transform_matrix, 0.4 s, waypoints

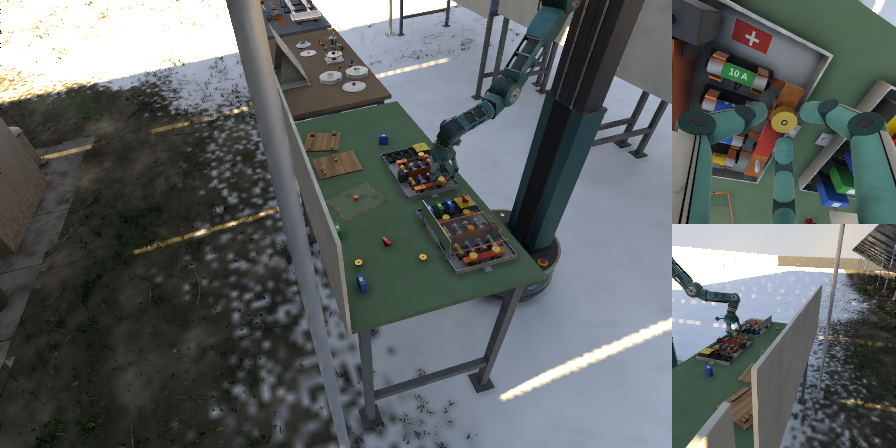R 517 121 908, 1 11 -99, 8 99 11, 36, tips 0 -27 152, 23 13 152, -22 13 152. Base. Camera 1143 1260 1890, -11 -72 -69, -97 24 -9
matrix: -0.997 0.082 0.007 0.517 0.082 0.990 0.111 0.121 0.002 0.111 -0.994 0.908; gripper: 0.036; thumb: 0.000 -0.027 0.152; index: 0.023 0.013 0.152; middle: -0.022 0.013 0.152
base: 0.000 0.000 0.000

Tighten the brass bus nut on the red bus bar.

matrix: -0.811 -0.581 -0.063 0.516 -0.585 0.807 0.084 0.120 0.002 0.105 -0.995 0.903; index: 0.022 0.013 0.152; middle: -0.023 0.013 0.153
